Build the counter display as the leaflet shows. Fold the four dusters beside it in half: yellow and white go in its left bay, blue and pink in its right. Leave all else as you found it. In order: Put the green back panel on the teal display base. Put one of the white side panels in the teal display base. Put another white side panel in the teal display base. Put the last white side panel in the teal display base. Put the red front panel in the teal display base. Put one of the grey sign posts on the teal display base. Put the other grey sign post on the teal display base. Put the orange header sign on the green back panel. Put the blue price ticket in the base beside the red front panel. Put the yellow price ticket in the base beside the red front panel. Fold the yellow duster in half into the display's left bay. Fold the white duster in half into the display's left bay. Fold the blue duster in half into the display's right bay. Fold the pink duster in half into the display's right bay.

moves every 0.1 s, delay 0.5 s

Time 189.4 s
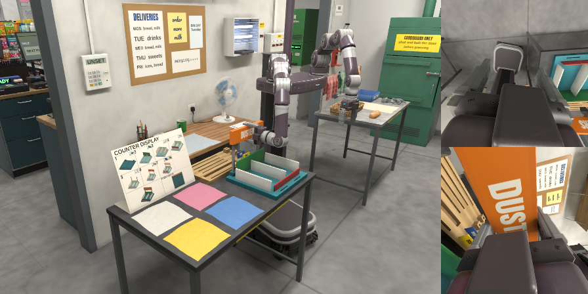C522 R531649668425502566502400505079e578584654 L675640671500600500417500444094e670529716

R500501502
R500502502
R500502501
R501503501
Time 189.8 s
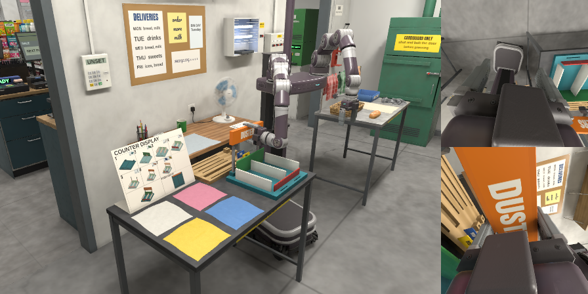C522 R531650669425499566504400503079e578587655 L675640671500600500417500444094e670529716

R501502502
R500501502
hold
hold
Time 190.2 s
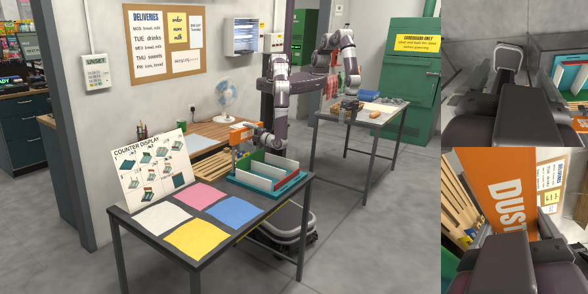C522 R531651669425499566504400503079e578588655 L675640671500600500417500444094e670529716

hold
R501498503
R501498504499501500500
R501498504
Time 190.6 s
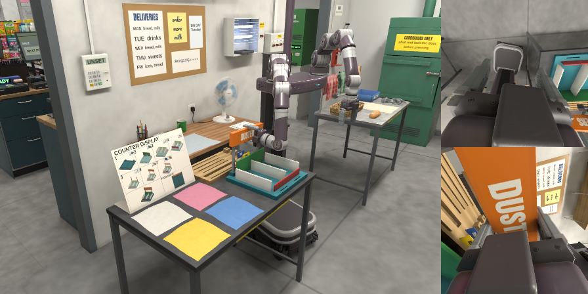C522 R531652669425499566504400503079e578590656 L675640671500600500417500444094e670529716

R501498504
hold
R501499502
R501500502
R500501502
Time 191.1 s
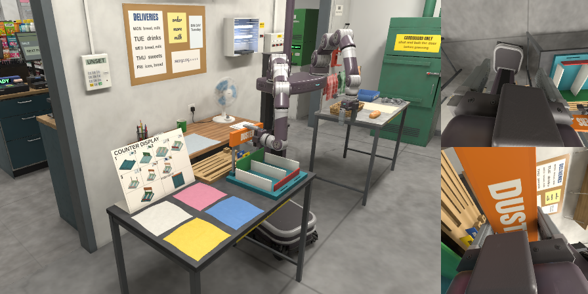C522 R531653670425499566504400504079e578589656 L675640671500600500417500444094e670529716

R500501501501500499500
R500501501502500499500
R500502501501500499500
R500503501501500499500
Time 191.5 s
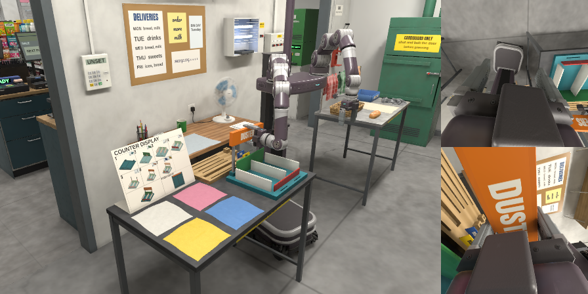C522 R531652670425499566504400504079e578589655 L675640671500600500417500444094e670529716

hold
R500499502
hold
hold
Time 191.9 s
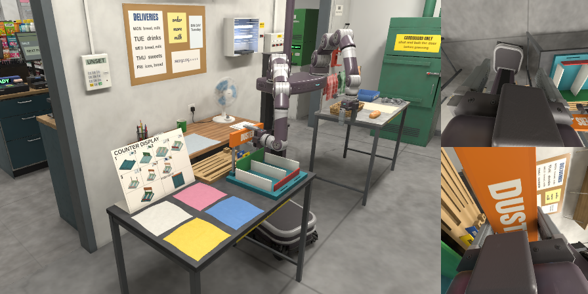C522 R531653670425499566503400502079e578590656 L675640671500600500417500444094e670529716

R499502501500499499500
R499506500500498498500
R499507500
R500506501500499500500
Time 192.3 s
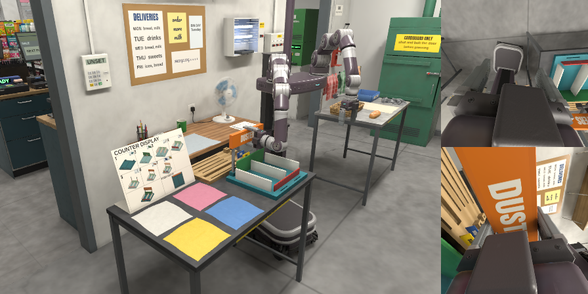C522 R531655670425499566502400501079e578592656 L675640671500600500417500444094e670529716

R500506502
R500505502
R500503502
hold
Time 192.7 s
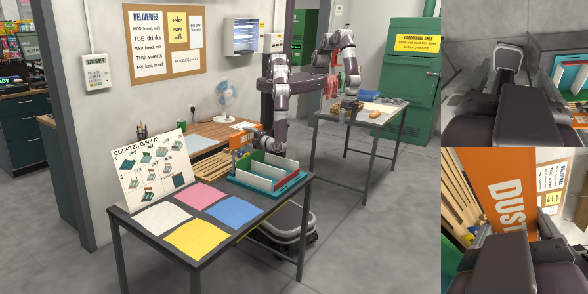C522 R531656670424500565501400501079e578592657 L675640671500600500417500444094e670529716

hold
hold
R500499502
R500500502
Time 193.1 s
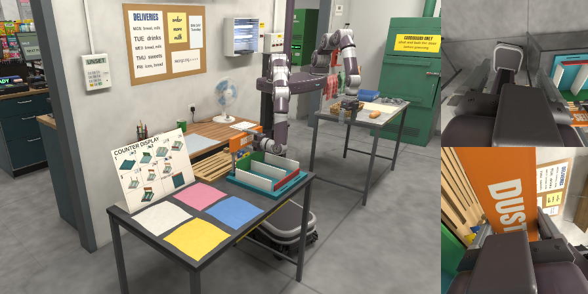C522 R531659670424500565501400501079e578596658 L675640671500600500417500444094e670529716

R501501502
R501502501
hold
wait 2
R499501501
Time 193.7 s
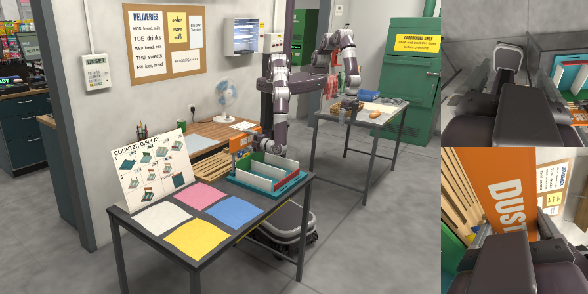C522 R531660670424500565501400501079e578597658 L675640671500600500417500444094e670529716

R500500502
R500499502
R500498501
hold
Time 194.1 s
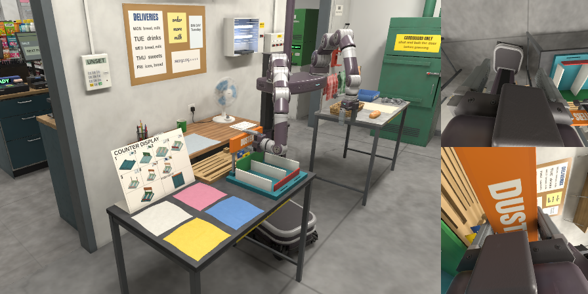C522 R531660670424499565501400500079e578598659 L675640671500600499417500444094e670529716

R501498502
hold
hold
R500499502500500500515
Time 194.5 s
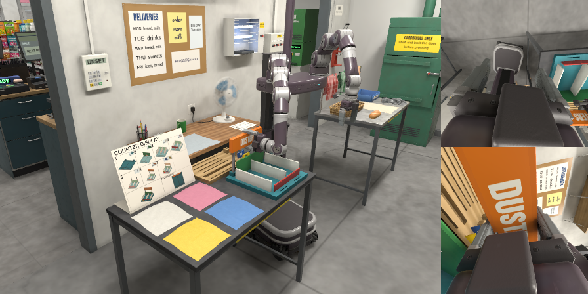C522 R531660670424500565501400501079e578597658 L675640671500600500417500444094e670529716

hold
hold
hold
hold
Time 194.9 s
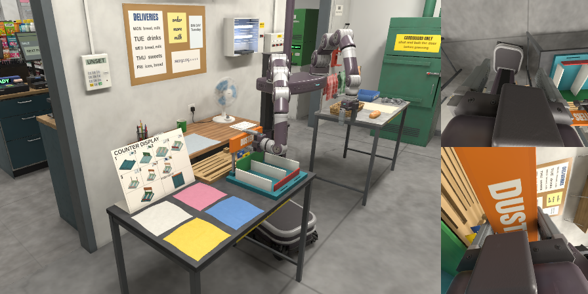C522 R531660670424500565501400501079e578597658 L675640671500600500417500444094e670529716

hold
hold
hold
hold
R502499499
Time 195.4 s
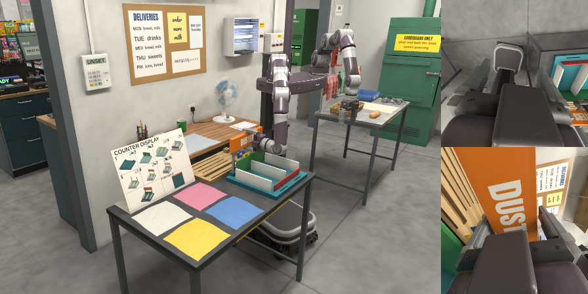C522 R531660670424500565501400501094e578597658 L675640671500600500417500444094e670529716

R505498497
R510498494
R514499491
R517499487500501500500
R519498486
R518498487
R515499489501500500500
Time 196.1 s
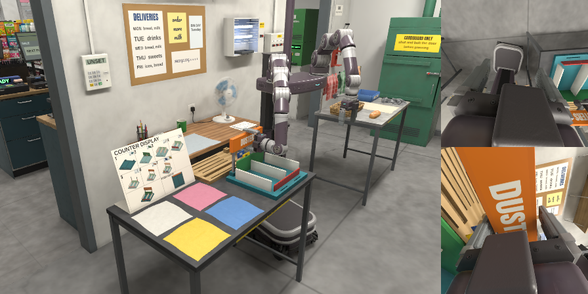C522 R532660669424500565501400501094e579597658 L675640671500600500417500444094e670529716

R510499493
R506498496
R503498499
hold
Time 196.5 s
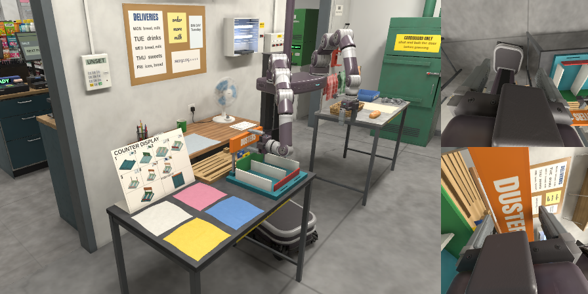C522 R539659663424500565501400501094e584600659 L675640671500600500417500444094e670529716

hold
hold
hold
hold
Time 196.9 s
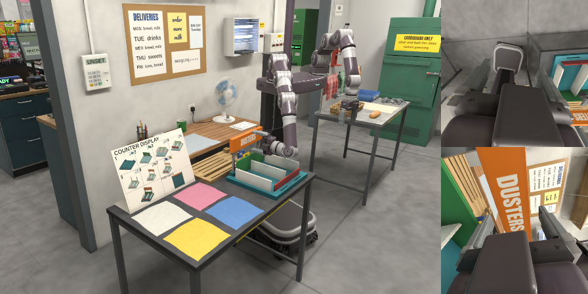C522 R543659659424499565500400500094e587604661 L675640671500600500417500444094e670529716

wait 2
R500493501
R499487501
R499476502
R499466503
R500457503
R499453503499501500500
